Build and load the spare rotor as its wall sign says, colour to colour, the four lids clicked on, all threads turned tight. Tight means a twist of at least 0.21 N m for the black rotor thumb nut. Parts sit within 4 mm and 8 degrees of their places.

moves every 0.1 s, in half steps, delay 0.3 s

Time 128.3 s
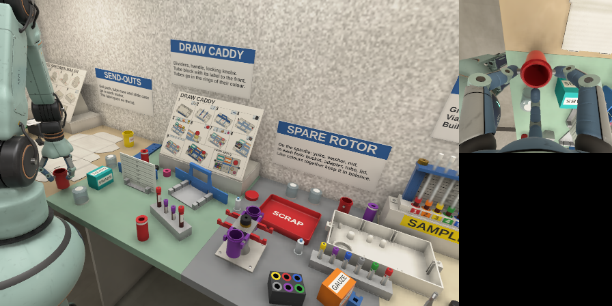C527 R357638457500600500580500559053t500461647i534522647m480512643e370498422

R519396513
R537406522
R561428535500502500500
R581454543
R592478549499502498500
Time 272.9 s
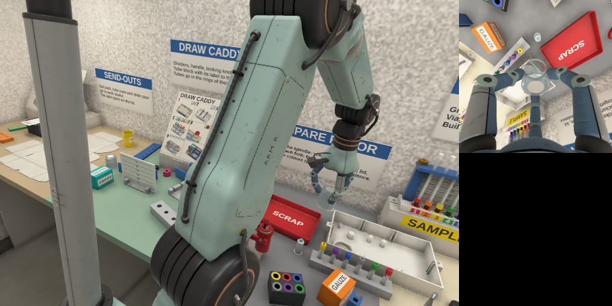C527 R579600395502600505516495599041t500472646i525514646m475514646e522495344

R501500394494500501500
R501500394
R501500402496500502500
R502500424496500502500
R501500451
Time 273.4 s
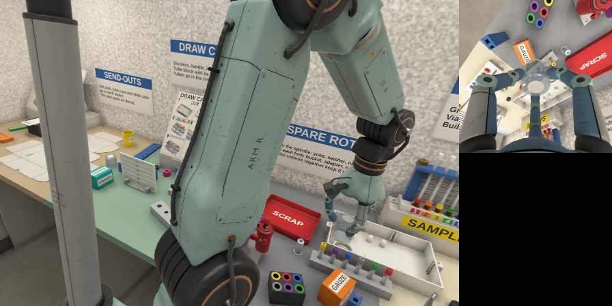C527 R578600369501600503516497599041t500472646i525514646m475514646e515490332

R501500478
hold
hold
R503498501498500501500
hold
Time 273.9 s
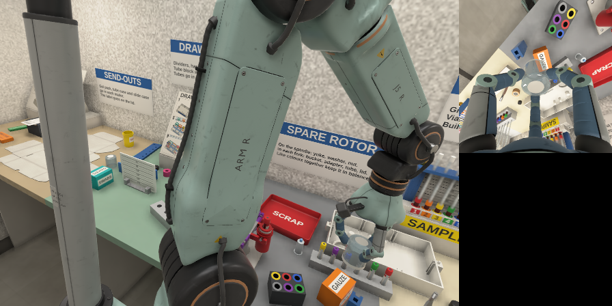C527 R578601351500600501516499599041t500472646i525514646m475514646e510489327

R500500500
hold
B500502500
B500506500
B500511500
B500515500
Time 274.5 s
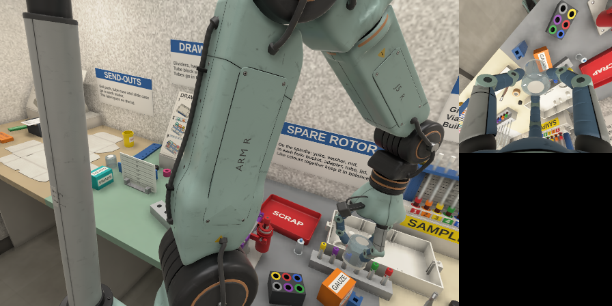C527 R578600351500600500516500599041t500472646i525514646m475514646e511489327

B500520499
B500523499
B500527499
B500530500
B500532500
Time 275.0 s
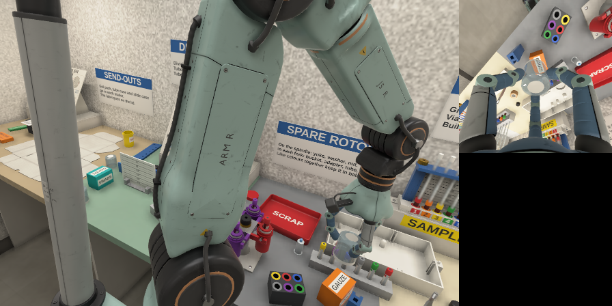C527 R573600353500600500516500599041t500472646i525514646m475514646e505489330

B500534499
B500536499
B499538499
Rm526487487 B499538499
B500538499
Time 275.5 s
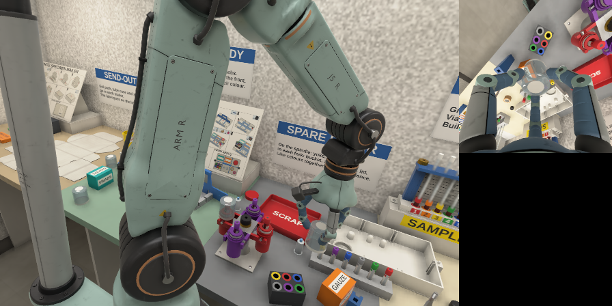C527 R558600362500600500516500599041t500472646i525514646m475514646e490489338

B500537500
B500536500
B500534499
B500532499
B500530499
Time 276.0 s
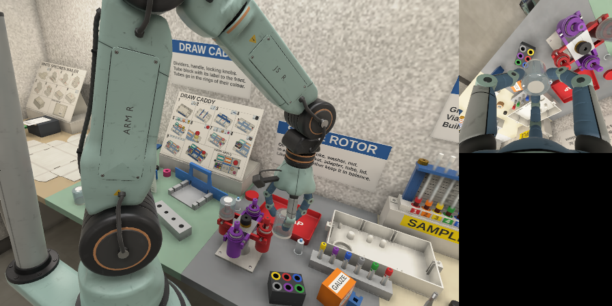C527 R540600371500600500517500599041t500472646i525514646m476514646e472489347

B500526499
B500523500
B500520500
B500515500
B500511499
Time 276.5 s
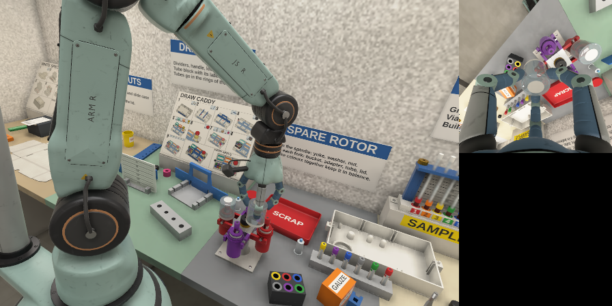C527 R525600379500600500517500599041t500472646i525514646m476514646e457489355

B500506500
hold
hold
R498506501502500499500
R491512504503500496500
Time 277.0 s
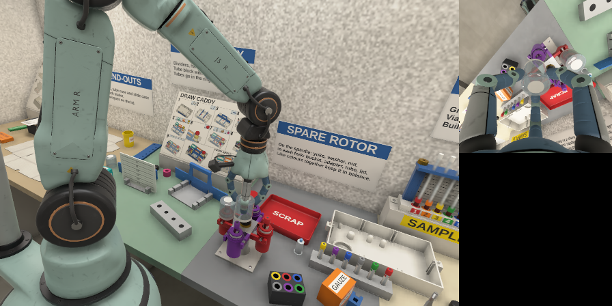C527 R518600382500600500517500599041t500472646i525514646m476514646e451489359

R487516504504498494500
R488514503505498496500
R495508503
R498504501502500499500i474486486m525486486
hold
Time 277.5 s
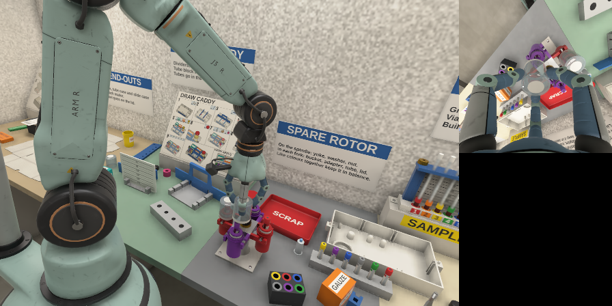C527 R517603383502600502516498599041t500472646i525514646m476514646e450489359

hold
R496510500
R491524500
R491540500
R497548499
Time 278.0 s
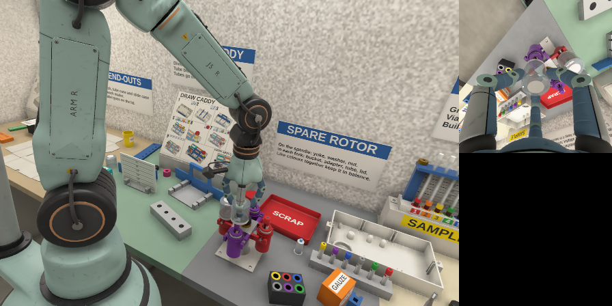C527 R516604383503600504516496599041t500472646i525514646m476514646e449489358

R500544500
R500534500
R500518500
R500506500
hold
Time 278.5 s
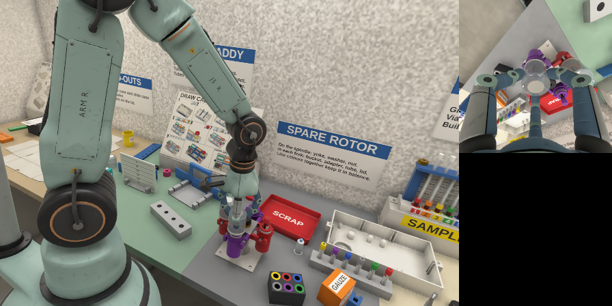C527 R515614383503600504516496599041t500472646i525514646m476514646e455490361

hold
hold
R498504501
R498506501
R500508500
R500510500
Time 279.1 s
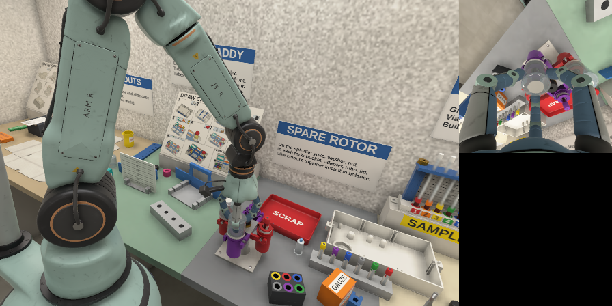C527 R515616383503600504516496599041t500472646i525514646m476514646e457490362

R500512500
R500510500
R500510500
R500514500
R500518500
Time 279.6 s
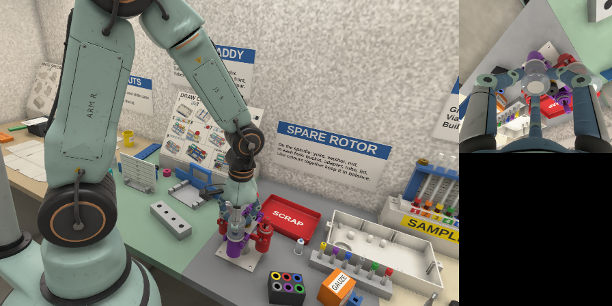C527 R515619383503600504516496599041t500472646i525514646m476514646e459491363

R498520501
R498524501
R498526501i476486488m525486488
R501500502
hold
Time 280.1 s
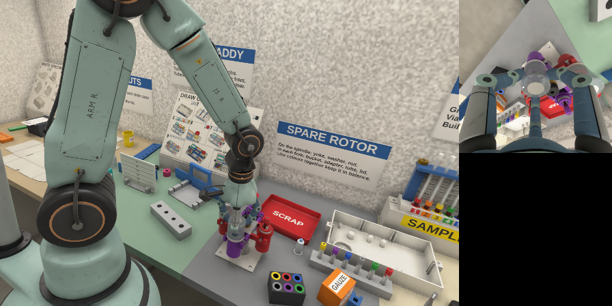C527 R515620383504600504516496599040t500472645i524514645m475514645e459491363

hold
hold
hold
hold
R500500500
hold
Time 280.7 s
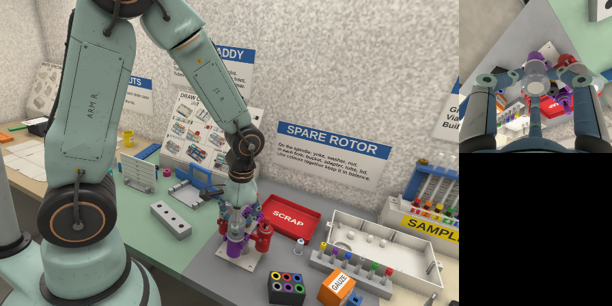C527 R515619383503600504516496599041t500472645i525514645m475514645e459491363

hold
hold
R500500500
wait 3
Rt500516494i479488491m520489491
Rt500506498i492495497m508495497
Rt500499500i501500500m499500500
Rt500497500i502501500m498501500
Rt500496500i503502500m497502500
hold
hold
Rt500498500i502501500m498502500
Rt500498501i502502501m498502501
Rt500498501i502502501m498502501
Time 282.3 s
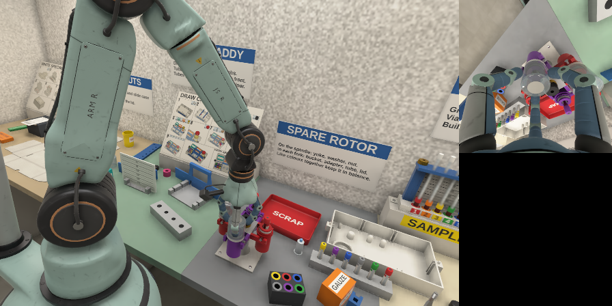C527 R515619383503600504516496599049t500467646i528516645m472516646e459491363

Ri502501501m498501501
Rt500499500
hold
R500498500t500498500i502501500m498501500
R498486501
R498470505
R496444520
R496424538
R496430566
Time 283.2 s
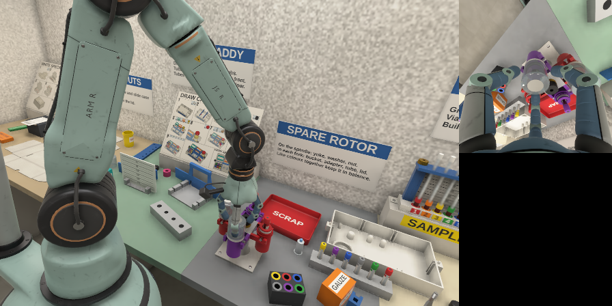C527 R515618383503600504516496599058t500463646i532518647m468519647e458491362

R493454592
R489478607499500503500
R484496610
R473502611
R464502606
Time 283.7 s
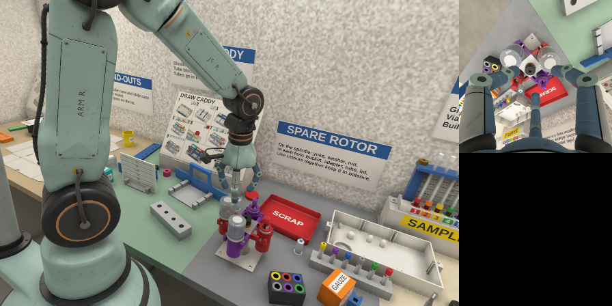C527 R513601400503600503516497599059t500462647i533519647m467519647e450489361

R450502599
R438502592
R425502585
R418500575502500504500
R411500565
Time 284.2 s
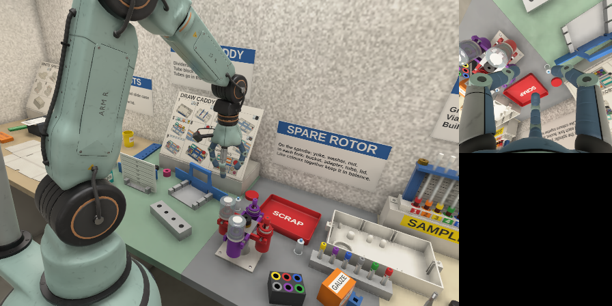C527 R504601428503600502516498599059t500462647i533519647m467519647e455492370

R403502558
R398502551
R395502544
R393502536
R394502529502500504500
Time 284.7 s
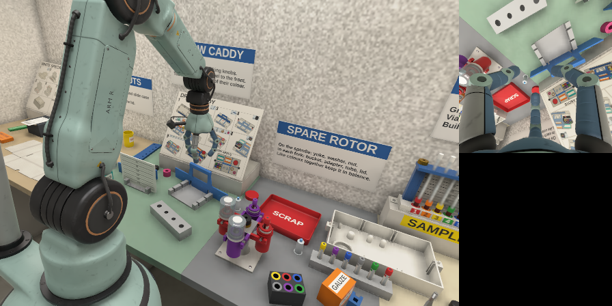C527 R483601445502600502516498599059t500462647i533519647m467519647e451493377

R394502529
R392502534
R396502541499500503500
R399500549
R403500556
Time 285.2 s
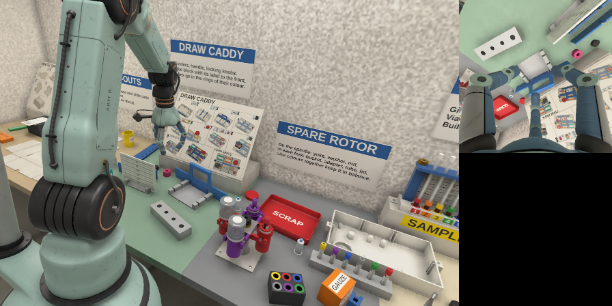C527 R452601456501600502517497599059t500462647i533519647m467519647e445493381

R406502559
R408502562
R410502568
R414502570
R414502570501502502500
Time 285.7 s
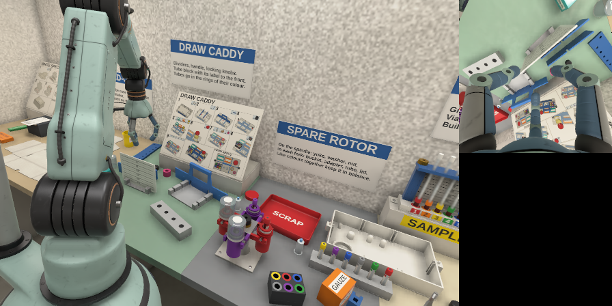C527 R425601471501600502517498599059t500462647i533519647m467519647e437498392

R414500570
R414500570501500502500
R414506570
R414514570
R420534565501500502500
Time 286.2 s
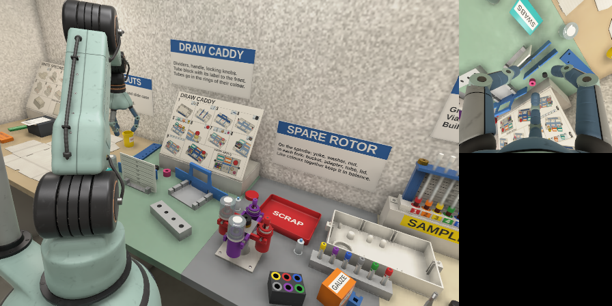C527 R402601490501600501517499598059t500462647i533519647m467519647e425510408

R432556557
R453580540501500502500
R472598525
R488604512500500500500
R495602504
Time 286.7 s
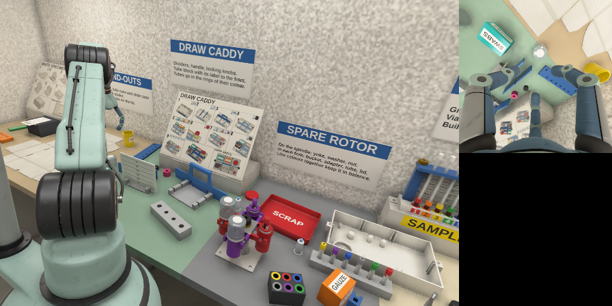C527 R381611507500600500517500599060t500462647i533519647m467519647e412533425

R500582500
R502552499
R502524499
R500508500
hold
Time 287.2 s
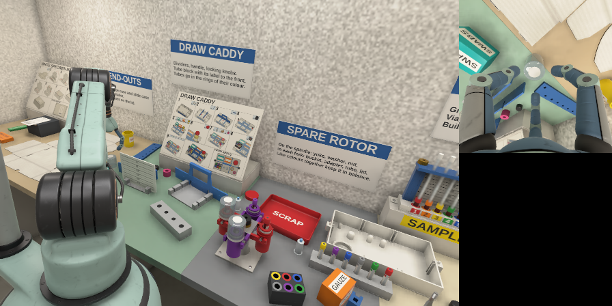C527 R379635509500600500517500598060t500462647i533519647m467519647e408549431

hold
R502510499
R504522498
R504532498
R502536499
R500530500
